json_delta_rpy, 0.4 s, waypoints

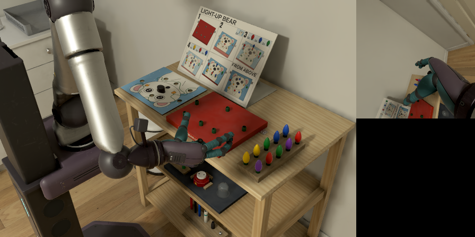R 244 -359 306, 94 34 1, 33 -92 -22, 96, tips 15 -12 123, 24 105 124, 6 106 125, -10 40 72, -22 38 67. Base. Camera -244 -885 876, 48 64 -60, 77 -63 -5

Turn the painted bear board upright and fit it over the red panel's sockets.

{"arm": {"position": {"x": 4.6, "y": 7.5, "z": -2.5}, "rotation": {"roll": -1.5, "pitch": 0.4, "yaw": 2.5}, "grip": 0.83, "thumb": {"thumb_x": 0.0, "thumb_y": 11.7, "thumb_z": 1.1}, "index": {"index_x": 0.1, "index_y": -15.2, "index_z": 1.2}, "middle": {"middle_x": 0.0, "middle_y": -12.4, "middle_z": 0.0}, "ring": {"ring_x": 0.2, "ring_y": 0.6, "ring_z": -5.9}, "little": {"little_x": 0.9, "little_y": 0.8, "little_z": -6.9}}, "base": {"forward": 0.0, "left": -0.2, "turn_left": 0.0}}
